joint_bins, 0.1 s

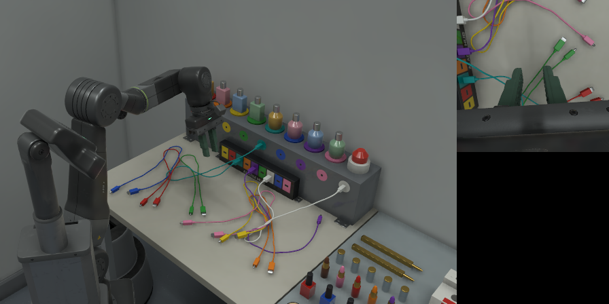R joints 40 25 72 -15 87 105, 350 -397 184, -20 -16 -97, -60 80 0, 27. Torso joints 333. Base. Camera -969 -167 1068, 81 -18 -55, -20 -98 2

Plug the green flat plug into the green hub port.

128 127 130 133 132 149 62 128 128 128 128
